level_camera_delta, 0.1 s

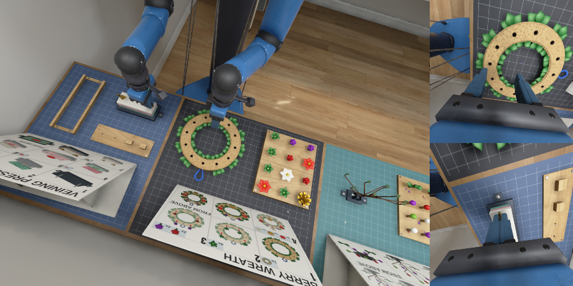R -189 685 394, 0 100 0, -36 0 -93, 5. L 70 660 335, 0 100 0, -30 0 -95, 60. Base. Camera 758, 8 94 33, 100 -9 0

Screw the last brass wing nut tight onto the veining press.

R500498500500501500525 L500500500 B500500500
